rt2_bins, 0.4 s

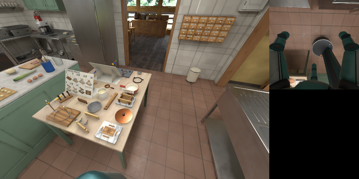R 445 -395 1084, 3 -3 -100, -100 2 -3, 148, tips 0 -84 153, 73 42 153, -73 42 153. Base. Head 46 41. Camera 87 60 1690, 52 54 -66, 72 -70 0

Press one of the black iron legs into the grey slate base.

0 128 128 128 128 128 128 0 128 128 128 128 128 128 128 128 128 64 130 115 128 128
